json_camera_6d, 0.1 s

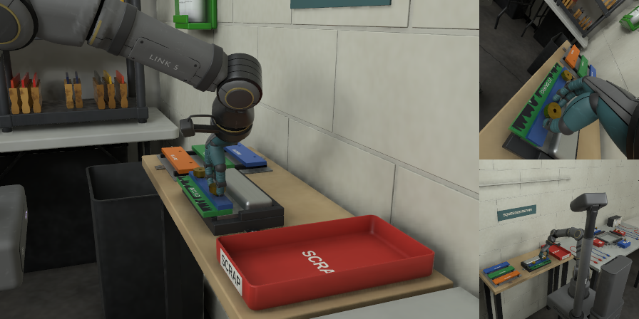R -38 44 854, 0 96 27, -25 -26 93, 33, tips 13 17 104, 20 62 105, 5 62 105. Base. Camera 342, 0 -96 -27
{"arm": {"position": [-0.038, 0.044, 0.854], "rotation": [-0.969, 0.071, -0.237, -0.247, -0.260, 0.933], "gripper": 0.033, "thumb": [0.013, 0.017, 0.104], "index": [0.020, 0.062, 0.105], "middle": [0.005, 0.062, 0.105]}, "base": [0.000, 0.000, 0.000]}

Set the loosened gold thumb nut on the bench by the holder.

{"arm": {"position": [-0.038, 0.044, 0.853], "rotation": [-0.912, -0.112, 0.394, 0.410, -0.252, 0.877], "gripper": 0.033, "thumb": [0.013, 0.017, 0.104], "index": [0.020, 0.062, 0.105], "middle": [0.005, 0.062, 0.105]}, "base": [0.000, 0.000, 0.000]}
